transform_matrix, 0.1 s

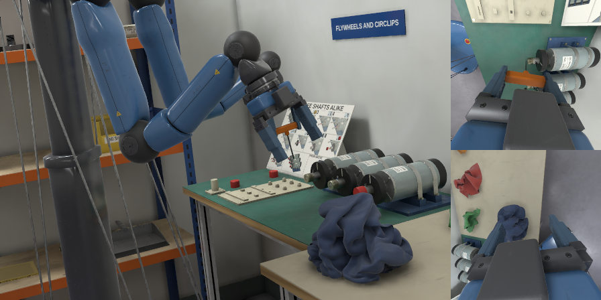R 506 -306 330, 43 -9 -90, -65 -72 -24, 94. L 419 438 243, 14 11 -98, 89 42 17, 75. Camera 595 -1547 562, -19 97 -18, 98 17 -11
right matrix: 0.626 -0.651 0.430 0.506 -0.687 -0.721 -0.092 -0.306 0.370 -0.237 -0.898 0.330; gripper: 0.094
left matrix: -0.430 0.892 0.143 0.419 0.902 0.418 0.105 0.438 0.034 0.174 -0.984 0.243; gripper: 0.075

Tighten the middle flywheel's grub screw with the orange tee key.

right matrix: 0.626 -0.651 0.430 0.506 -0.687 -0.721 -0.092 -0.306 0.370 -0.238 -0.898 0.330
left matrix: -0.712 0.687 0.146 0.453 0.700 0.709 0.083 0.416 -0.047 0.161 -0.986 0.248; gripper: 0.065
